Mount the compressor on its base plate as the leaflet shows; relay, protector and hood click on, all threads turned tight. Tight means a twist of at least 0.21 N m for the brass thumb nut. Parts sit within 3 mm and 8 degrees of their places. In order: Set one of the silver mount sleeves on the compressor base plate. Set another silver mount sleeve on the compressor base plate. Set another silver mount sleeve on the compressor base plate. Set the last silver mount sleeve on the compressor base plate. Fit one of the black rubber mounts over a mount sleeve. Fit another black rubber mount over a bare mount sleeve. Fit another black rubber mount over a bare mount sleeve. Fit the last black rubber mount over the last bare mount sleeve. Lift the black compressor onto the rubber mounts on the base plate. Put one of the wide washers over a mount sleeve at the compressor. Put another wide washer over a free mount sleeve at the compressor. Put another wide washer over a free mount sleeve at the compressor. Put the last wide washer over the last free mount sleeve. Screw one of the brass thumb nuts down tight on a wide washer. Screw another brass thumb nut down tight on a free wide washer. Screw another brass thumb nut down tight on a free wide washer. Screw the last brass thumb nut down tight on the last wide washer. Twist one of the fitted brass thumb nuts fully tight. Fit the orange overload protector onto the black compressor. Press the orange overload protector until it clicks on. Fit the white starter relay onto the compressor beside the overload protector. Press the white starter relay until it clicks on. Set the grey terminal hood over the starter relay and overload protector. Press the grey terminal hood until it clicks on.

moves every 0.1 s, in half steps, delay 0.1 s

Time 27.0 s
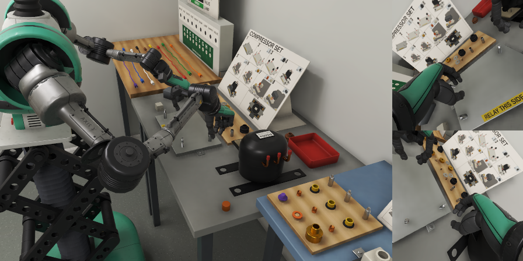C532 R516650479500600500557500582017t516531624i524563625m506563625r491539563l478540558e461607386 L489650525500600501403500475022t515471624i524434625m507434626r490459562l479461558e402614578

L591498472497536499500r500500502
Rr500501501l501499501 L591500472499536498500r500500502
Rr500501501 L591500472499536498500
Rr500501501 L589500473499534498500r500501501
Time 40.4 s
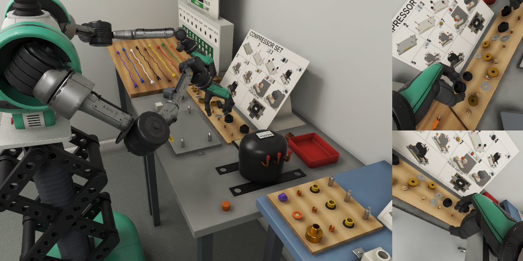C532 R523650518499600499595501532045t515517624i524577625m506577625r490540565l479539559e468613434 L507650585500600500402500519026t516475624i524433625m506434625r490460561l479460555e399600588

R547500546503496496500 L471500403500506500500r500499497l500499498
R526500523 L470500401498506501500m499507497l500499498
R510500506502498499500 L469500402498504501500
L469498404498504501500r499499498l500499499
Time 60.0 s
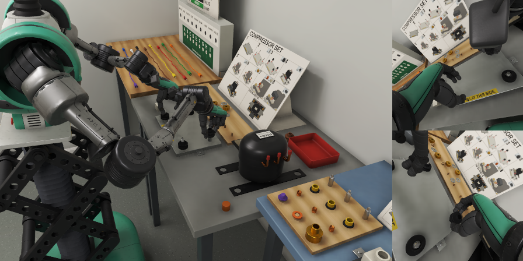C532 R511657492500600500557500582026t515526624i524566625m506568625r490543556l478542551e462612395 L476645512500600500414500449040t515481624i523425626m506426625r490460566l479461560e408618568

R499518498 L482500551
R498524501t500511498i499494499 L470500581
R499522503t500508498i500495499m500495499 L464498595
R500516500t500503500i500498500m500498500 L467498589e425466565
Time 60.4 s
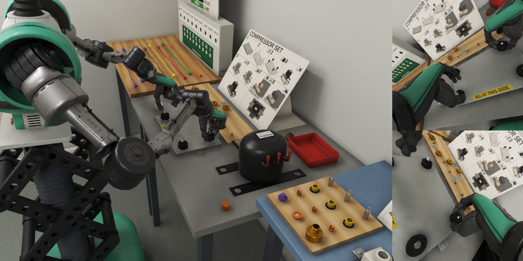C532 R511660491500600500557500582027t514525624i524566625m506568625r490543556l478542551e462613395 L472645524500600500414500450040t515481624i523425626m506426625r490460566l479461560e401616576

Rt501500500i500501500m500501500 L475498568e443468547
Rt501499500i499502500m500502500 L486500536e468480526
Rt500499500i500502500m500502500 L496500511500500500500
R500500500t500498500i500503500m500502500
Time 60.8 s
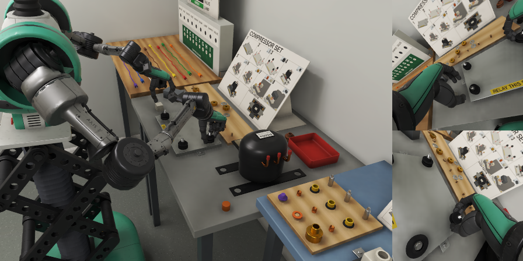C532 R511662491500600500557500582031t515524625i524568625m506570625r490543556l478542551e461614395 L467645536500600500414500450040t515481624i523425626m506426625r490460566l479461560e388610586

R500496500t500496500i500505500m500504500r500499501l500499501
R498480501i500505500r500500503
R497458499i500504500m500502500r500498506l501498505
R483440493r500499503l501499504
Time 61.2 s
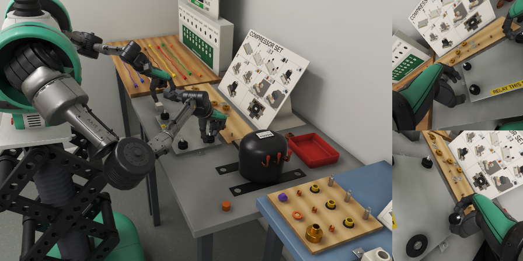C532 R511659492500600500557500582038t515520625i524573625m506574625r490543558l478541552e462614395 L467645536500600500414500450040t515481624i523425626m506426625r490460566l479461560e389611586

R462432485r500497504l501498504
R438444477r500498504l500500504
R422464471e483478451 L497500499
R427478473l500500502
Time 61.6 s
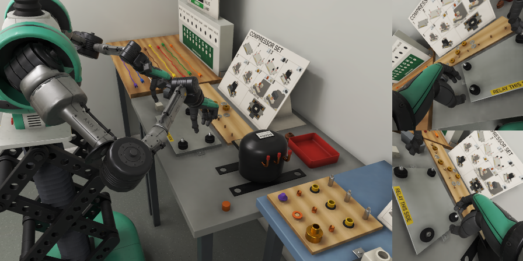C532 R502647488501600500557500582039t515520625i524574625m506574625r490539564l479539558e461610389 L467645536500600500414500450040t515481624i523425626m506426625r490460566l479461560e389611586

R446486479r500501501
R473494491r500501501l501500501
R490500498
R498500501r500500501
